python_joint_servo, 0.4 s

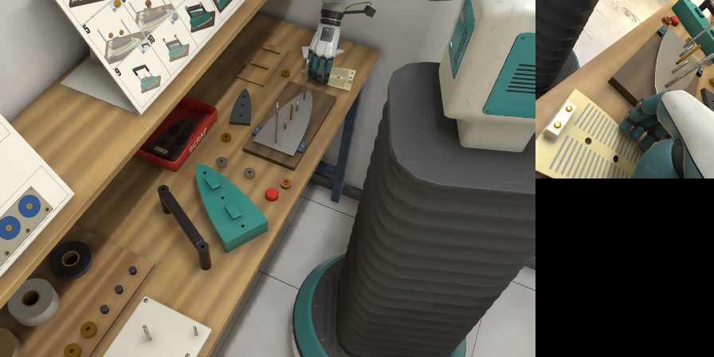R joints -7 52 70 94 -79 -107, 255 -489 18, 0 0 -100, 17 98 0, 55, tips 15 13 124, 21 83 125, 4 82 126, -12 77 122, -28 79 109. Torso joints 457. Base. Camera 300 705 1035, 6 -61 -79, -99 -12 1
arm.servo_j([-0.123, 0.914, 1.222, 1.635, -1.378, -1.862])
arm.gripper.move(0.055)
arm.move_thumb(0.015, 0.013, 0.124)
arm.move_index(0.021, 0.083, 0.125)
arm.move_middle(0.004, 0.082, 0.126)
arm.move_ring(-0.012, 0.077, 0.122)
arm.move_little(-0.028, 0.079, 0.109)
torso.move(0.457)
base.move(0.000, 0.000, 0.000)

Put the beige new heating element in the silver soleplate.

arm.servo_j([-0.170, 0.966, 1.285, 1.689, -1.355, -1.827])
arm.gripper.move(0.040)
arm.move_thumb(0.017, 0.035, 0.120)
arm.move_index(0.021, 0.070, 0.123)
arm.move_middle(0.004, 0.074, 0.124)
